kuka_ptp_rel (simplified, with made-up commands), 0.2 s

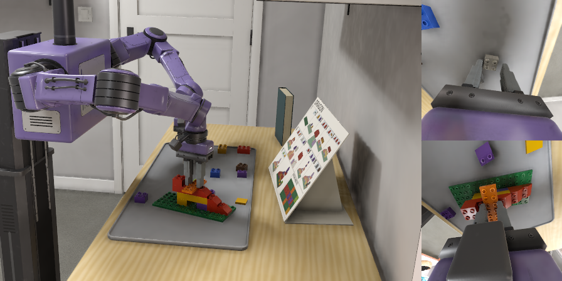R joints 100 31 67 107 -62 -84 24, 447 -75 88, 1 0 -100, 96 -28 1, 25. L joints 118 73 38 132 57 79 -71, 359 279 51, 0 1 -100, -96 27 0, 42. Torso joints 703. Base. Camera 688 -1427 655, -14 94 -31, 99 15 3

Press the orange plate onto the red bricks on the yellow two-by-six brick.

R: PTP_REL {A1 0.90, A2 0.24, A3 0.03, A4 0.68, A5 0.66, A6 -0.29, A7 0.34}
R: GRIP(0.0)
L: PTP_REL {A1 -1.83, A2 -0.90, A3 -0.28, A4 -0.76, A5 -0.65, A6 -2.16, A7 1.44}
